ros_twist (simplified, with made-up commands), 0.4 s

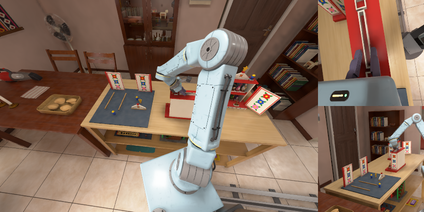R 443 -161 246, -30 -65 -70, -91 42 -1, 22. Base. Head -19 49. Camera 14 159 709, 62 -21 -76, -32 -95 0

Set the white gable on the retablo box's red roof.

twist: {linear: {x: -0.001, y: 0.001, z: 0.047}, angular: {x: 0.00, y: 0.00, z: 0.00}}
gripper: {position: 0.022}
cmd_vel: {linear: {x: 0.000, y: 0.000}, angular: {z: 0.000}}
head: {pan: 0.00, tilt: 0.00}
